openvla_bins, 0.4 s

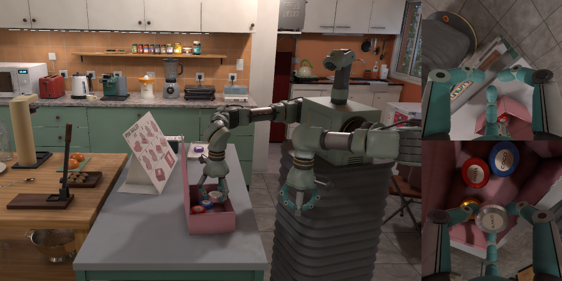R 17 206 1298, -3 95 32, 99 -2 14, 51, tips 0 -33 146, 29 17 146, -29 17 146. L 272 220 1090, -2 95 31, -26 29 -92, 23, tips 0 20 133, 17 -10 133, -17 -10 133. Base. Camera 693, 2 -95 -31

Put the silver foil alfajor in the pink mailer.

128 168 141 127 127 127 64 128 128 128 128 128 128 128 128 128 128 128 128 128 128 128 42 128 128 128 128 128 128 128 128 128 128 128 128
